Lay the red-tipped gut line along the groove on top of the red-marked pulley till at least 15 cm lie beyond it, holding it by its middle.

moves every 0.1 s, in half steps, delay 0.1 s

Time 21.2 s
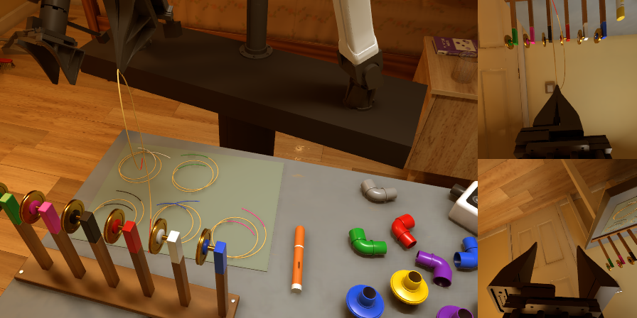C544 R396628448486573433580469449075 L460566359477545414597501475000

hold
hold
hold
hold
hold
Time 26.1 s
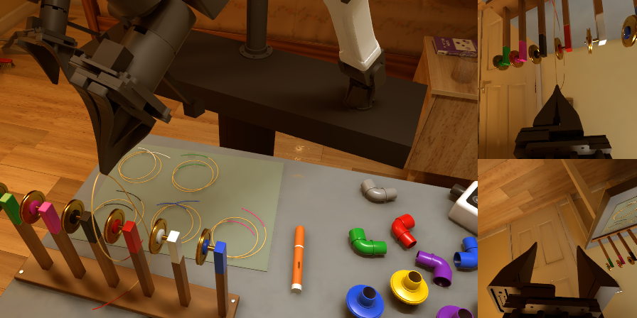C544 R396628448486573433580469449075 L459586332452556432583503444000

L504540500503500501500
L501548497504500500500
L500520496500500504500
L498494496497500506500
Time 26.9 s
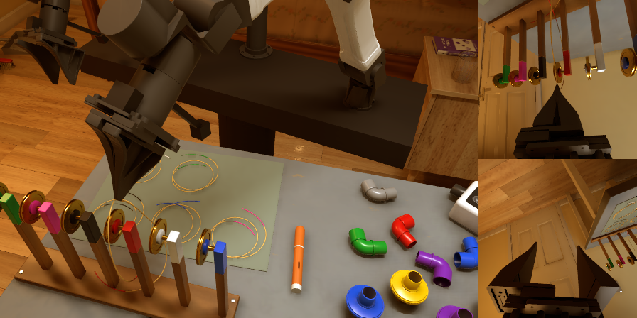C544 R396628448486573433580469449075 L459595333453558434583503444000

hold
hold
L500478500
hold
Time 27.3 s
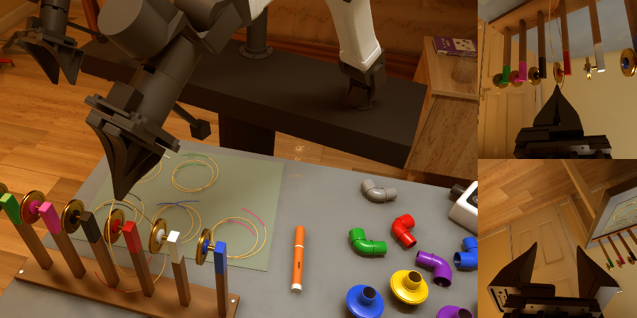C544 R396628448486573433580469449075 L459595333453558434583503444000

hold
hold
hold
hold
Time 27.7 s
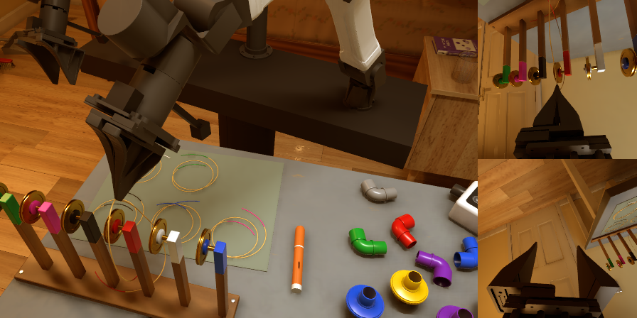C544 R396628448486573433580469449075 L459595333453558434583503444000

hold
hold
hold
hold
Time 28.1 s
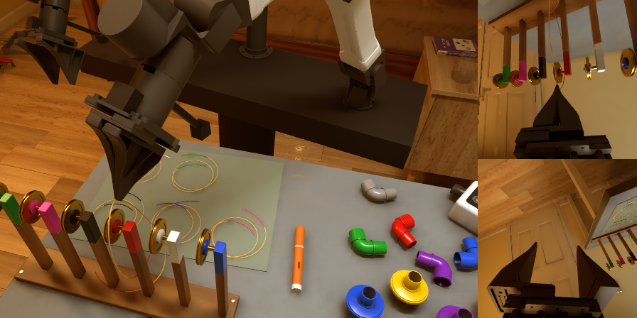C544 R396628448486573433580469449075 L459595333453558434583503444000

hold
hold
hold
hold
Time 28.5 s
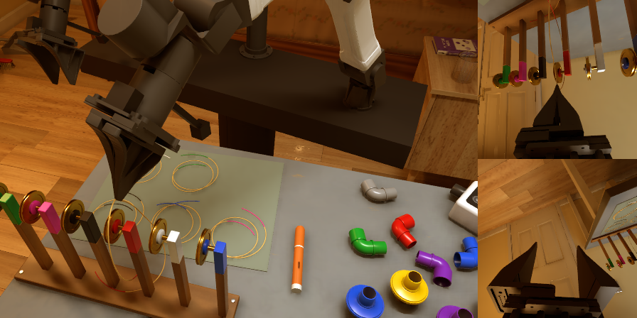C544 R396628448486573433580469449075 L459595333453558434583503444000

hold
hold
hold
hold
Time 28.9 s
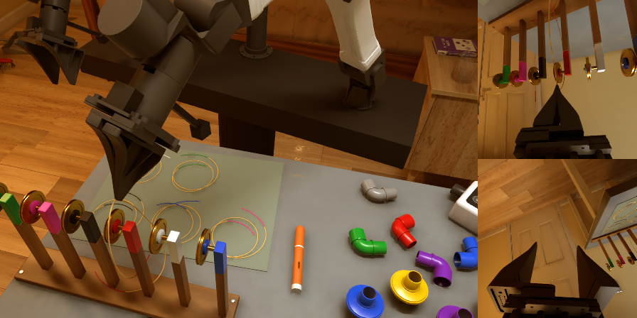C544 R396628448486573433580469449075 L459595333453558434583503444000

hold
hold
hold
hold
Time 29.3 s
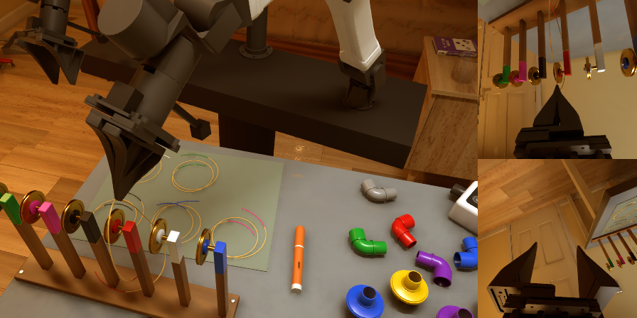C544 R396628448486573433580469449075 L459595333453558434583503444000

hold
hold
hold
hold
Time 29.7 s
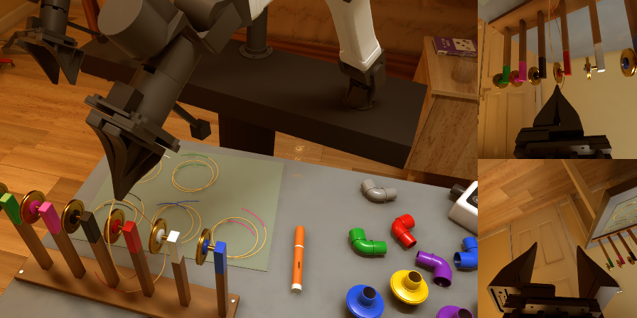C544 R396628448486573433580469449075 L459595333453558434583503444000

hold
hold
L496484502498502505500
L494490505500504504500
L496490505500504504500
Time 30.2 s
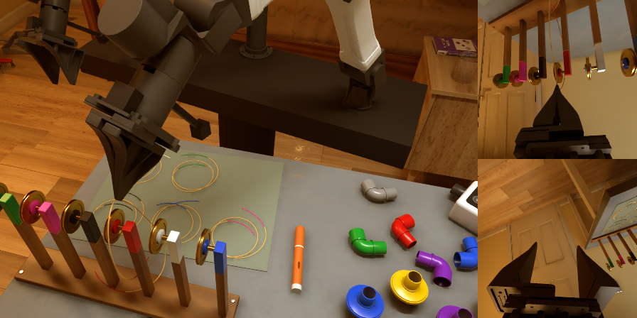C544 R396628448486573433580469449075 L459595333452558434582503443000

L496490502
L498490501500502504500
hold
hold
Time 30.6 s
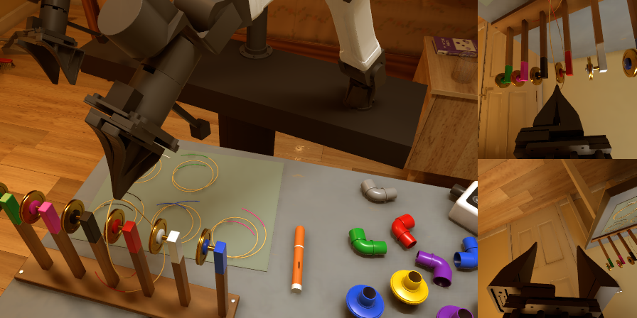C544 R396628448486573433580469449075 L459595333451559435582504442000

hold
hold
L495496503502502504500
L493502504502504504500
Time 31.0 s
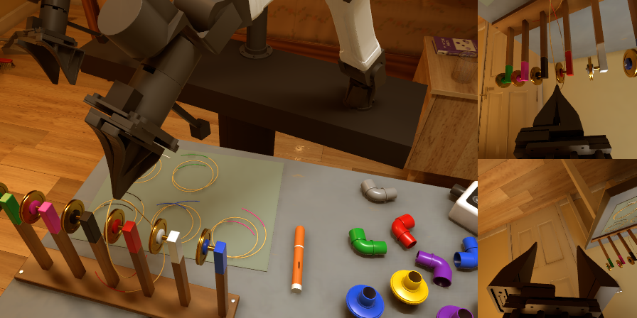C544 R396628448486573433580469449075 L459596333451559435582504442000

L496510500503502501500
L496518500504502498500
L496524497
L497532499505502497500
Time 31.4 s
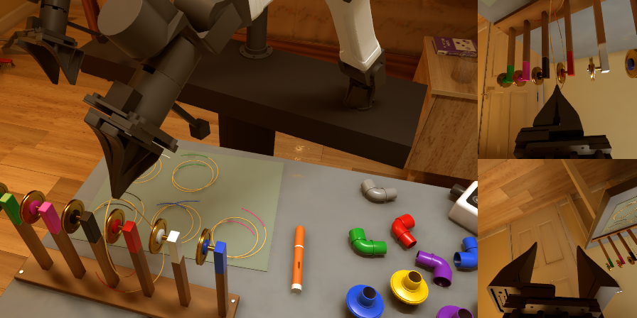C544 R396628448486573433580469449075 L458596334451559436581505442000

L499540503507502496500
L501548506508502494500
L504548507508502494500
L505544504
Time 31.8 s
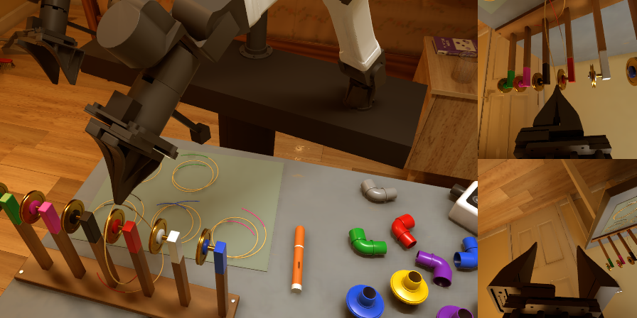C544 R396628448486573433580469449075 L459600334452562438581504442000

hold
L499528503505500497500
hold
hold
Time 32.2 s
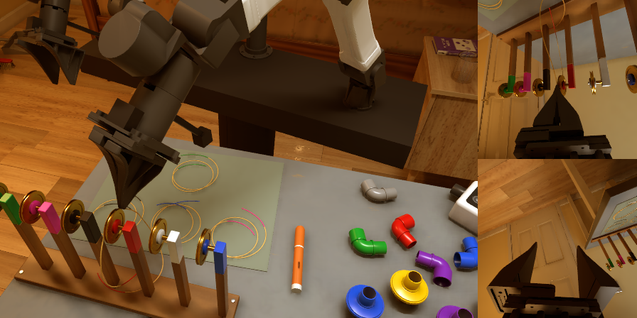C544 R396628448486573433580469449075 L459602335452563438581504442000

hold
hold
hold
hold
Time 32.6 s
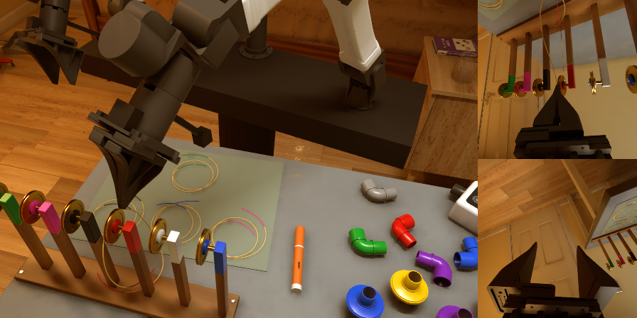C544 R396628448486573433580469449075 L459602335452563438581504442000

hold
hold
hold
hold
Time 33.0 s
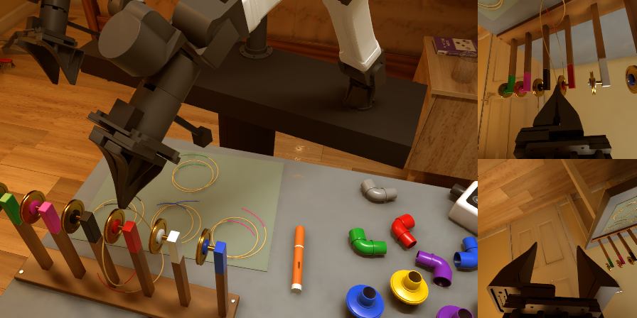C544 R396628448486573433580469449075 L459602335452563438581504442000

hold
hold
hold
hold
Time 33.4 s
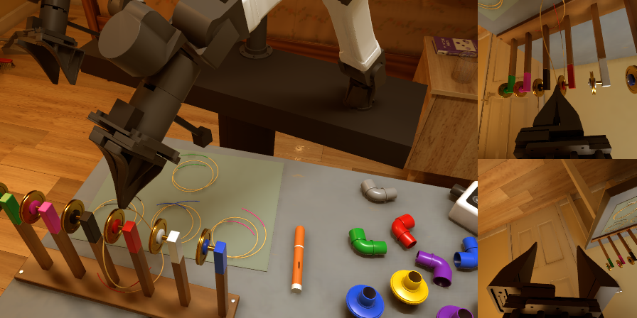C544 R396628448486573433580469449075 L459602335452563438581504442000

hold
hold
hold
hold
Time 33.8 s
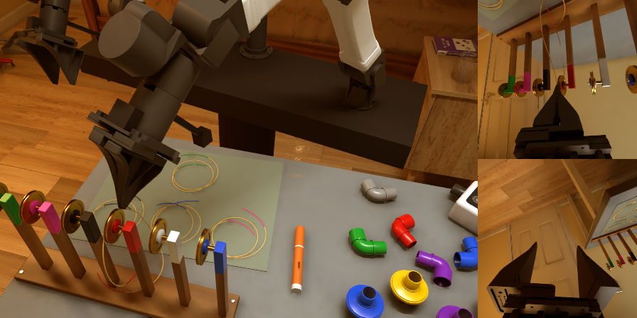C544 R396628448486573433580469449075 L459602335452563438581504442000

hold
hold
hold
hold
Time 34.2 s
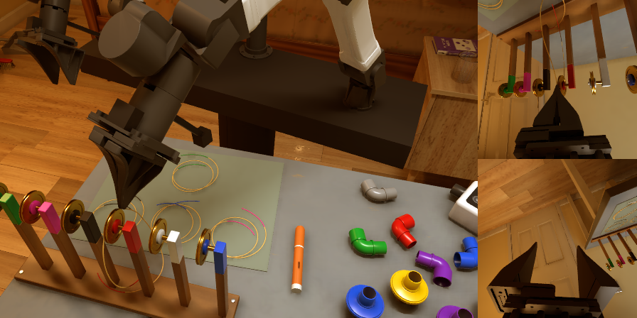C544 R396628448486573433580469449075 L459602335452563438581504442000

hold
hold
hold
hold
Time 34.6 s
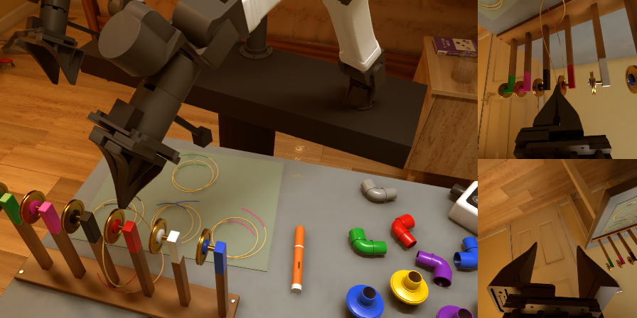C544 R396628448486573433580469449075 L459602335452563438581504442000

hold
hold
hold
hold
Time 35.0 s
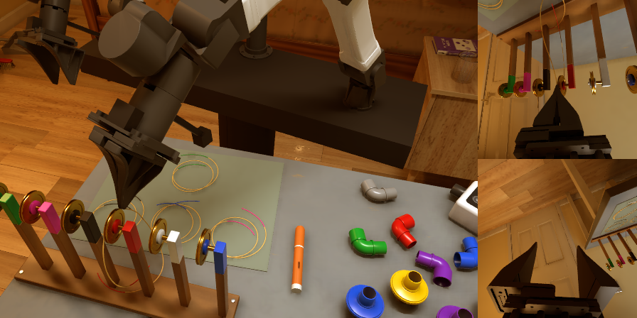C544 R396628448486573433580469449075 L459602335452563438581504442000

hold
hold
hold
hold
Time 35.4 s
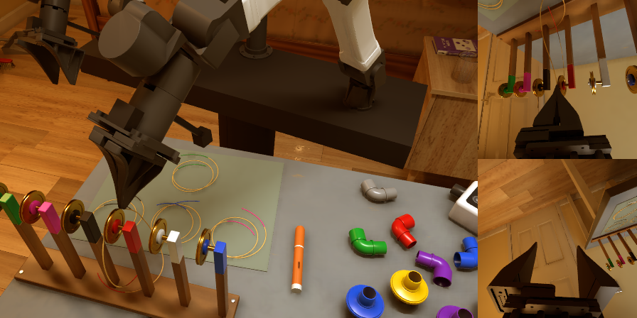C544 R396628448486573433580469449075 L459602335452563438581504442000

hold
hold
hold
hold
hold
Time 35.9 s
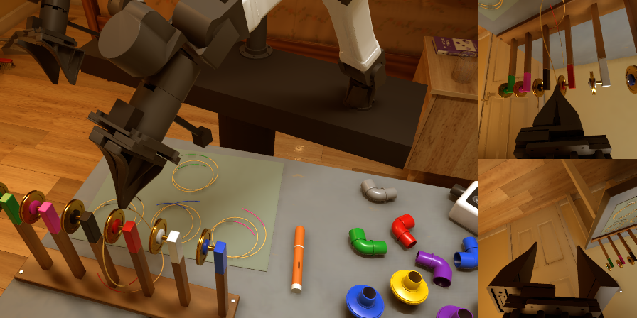C544 R396628448486573433580469449075 L459602335452563438581504442000

hold
L498508496504504498500
L499494494504506498500
L500484491502508499500
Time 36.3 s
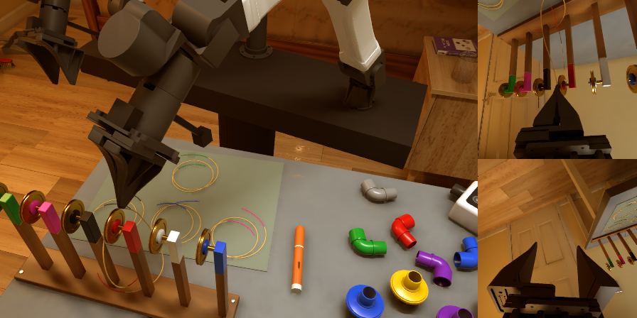C544 R396628448486573433580469449075 L458601334451563440580505440000

L502478490503510501500
L503480489503512501500
L503484489502512499500
L504492491502510499500
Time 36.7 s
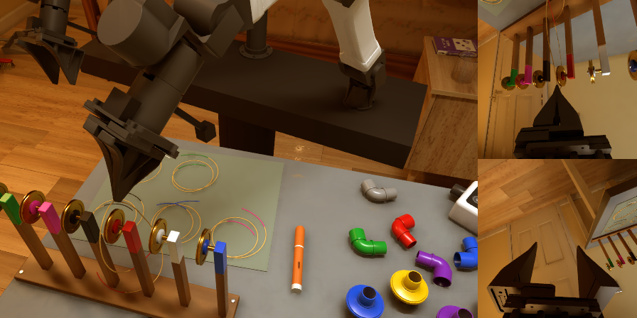C544 R396628448486573433580469449075 L459596333447562443576505435000

L502500495
L503506496
hold
hold
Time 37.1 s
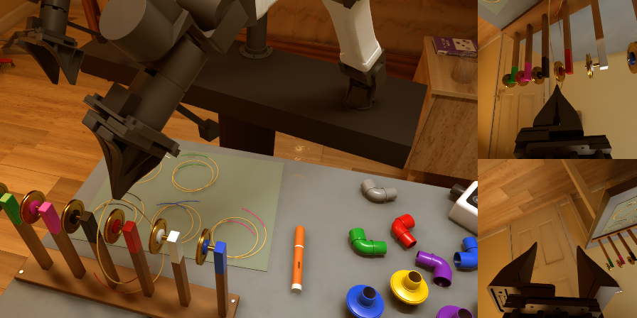C544 R396628448486573433580469449075 L459595332445562444575506434000

hold
hold
hold
hold
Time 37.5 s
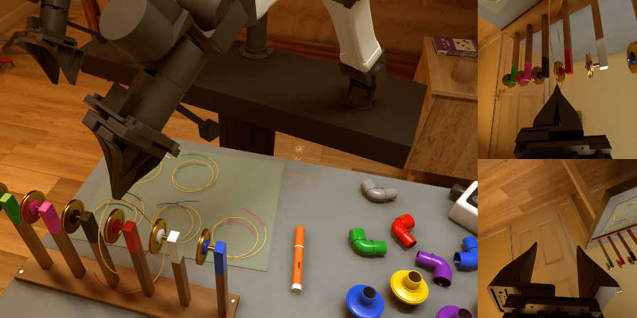C544 R396628448486573433580469449075 L459595332445562444575506434000

hold
hold
hold
hold
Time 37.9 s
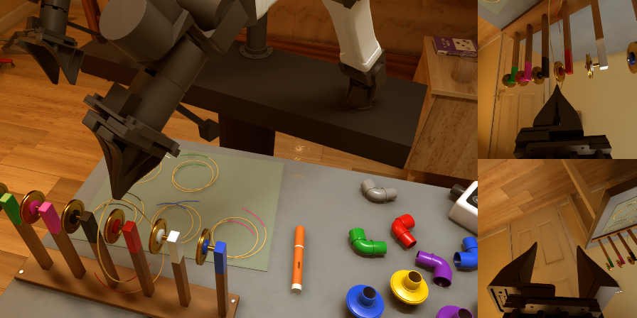C544 R396628448486573433580469449075 L459595332445562444575506434000

hold
hold
hold
hold
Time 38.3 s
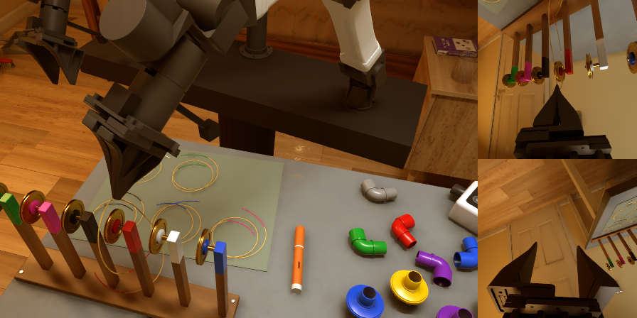C544 R396628448486573433580469449075 L459595332445562444575506434000

hold
hold
hold
hold
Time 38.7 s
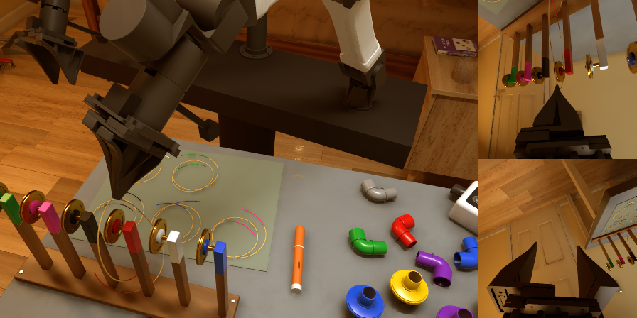C544 R396628448486573433580469449075 L459595332445562444575506434000

hold
hold
hold
hold
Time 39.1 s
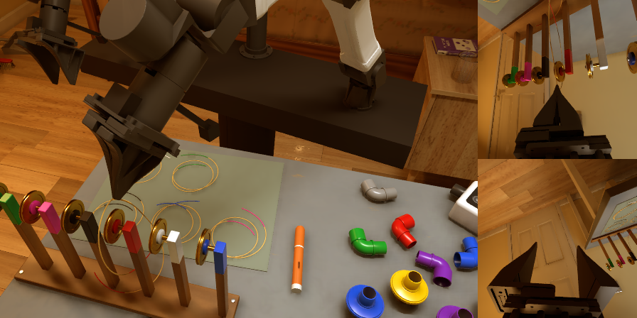C544 R396628448486573433580469449075 L459595332445562444575506434000

hold
hold
hold
hold
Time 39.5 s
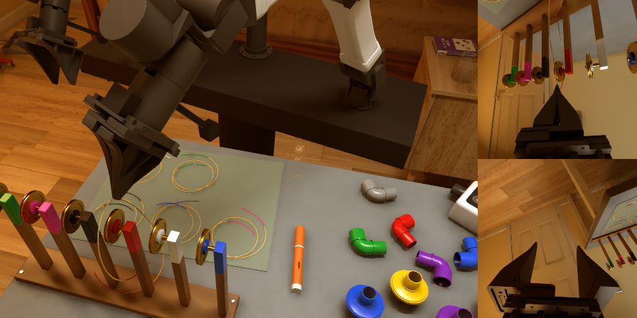C544 R396628448486573433580469449075 L459595332445562444575506434000

hold
hold
hold
hold
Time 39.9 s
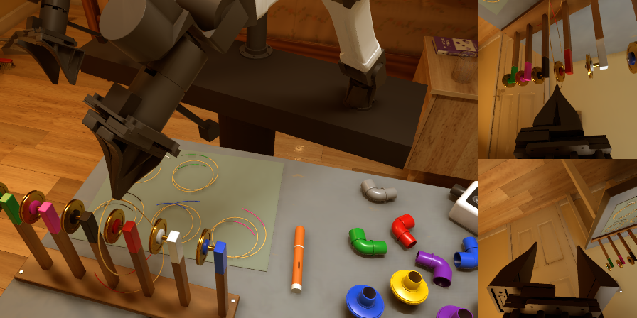C544 R396628448486573433580469449075 L459595332445562444575506434000

hold
hold
hold
hold
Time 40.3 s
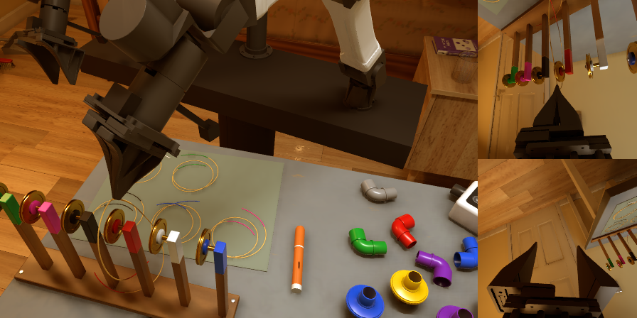C544 R396628448486573433580469449075 L459595332445562444575506434000

hold
hold
hold
hold
